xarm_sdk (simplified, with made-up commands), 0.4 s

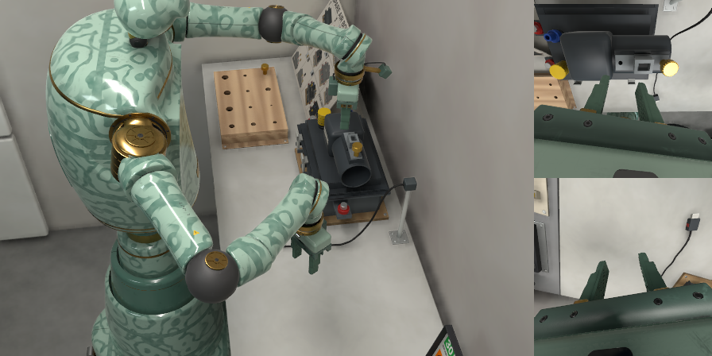R 387 -309 181, 1 -1 -100, -55 84 -1, 46. L 518 27 296, 0 -1 -100, -18 -98 1, 40. Base. Camera 245 -1229 1397, 5 70 -72, 100 -7 -1
right.set_servo_cartesian([387.1, -308.8, 180.8, -179.3, 0.2, -146.7])
right.set_gripper_position(357)
left.set_servo_cartesian([518.5, 27.4, 295.7, 179.4, 0.0, -10.3])
left.set_gripper_position(311)
base.move(0.0, 0.0, 0.0)

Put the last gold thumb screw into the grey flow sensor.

right.set_servo_cartesian([387.0, -309.0, 180.9, -179.3, 0.2, -146.7])
left.set_servo_cartesian([489.5, 121.8, 274.9, 179.8, 0.5, 0.0])
base.move(-0.1, 0.0, 0.0)
